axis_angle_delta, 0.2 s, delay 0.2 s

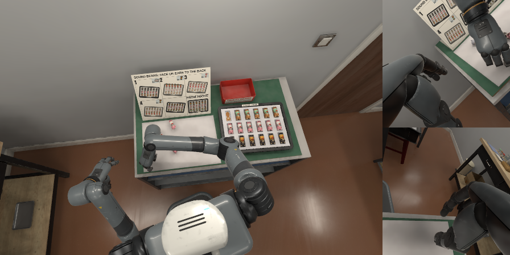R 421 94 963, 0 1 -100, -66 75 1, 16, tips 17 24 123, 26 69 125, 6 44 75, -13 40 67. L 414 269 1097, 0 0 -100, -88 47 0, 96, tips 17 13 122, 29 -106 123, 6 -107 125, -18 -107 121. Base. Camera 129 -19 2093, 33 -13 -93, -39 -92 -1

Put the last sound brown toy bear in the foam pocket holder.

right position: 0.0 0.1 0.0; rotation: -0.93 -0.37 0.07 0.1; thumb: 0.0 0.0 0.0; index: 0.0 0.0 0.0; middle: 0.0 0.0 0.0; ring: 0.0 0.0 0.0
left position: -2.3 7.1 -5.4; rotation: -0.02 -0.01 -1.00 15.2
base: 0.0 0.0 0.0
